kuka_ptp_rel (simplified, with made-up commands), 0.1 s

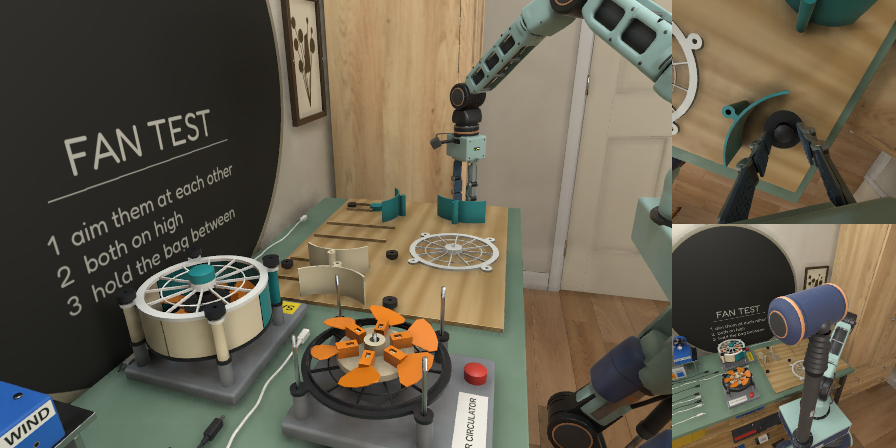R joints 57 52 12 79 -13 50 -81, 416 -449 47, 0 0 -100, 64 -77 0, 45. Torso joints 355. Base. Camera 321 748 442, 35 -87 -36, -94 -35 -6

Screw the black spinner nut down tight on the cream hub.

PTP_REL {A1 -0.02, A2 0.15, A3 -0.03, A4 0.02, A5 -0.03, A6 -0.17, A7 0.02}
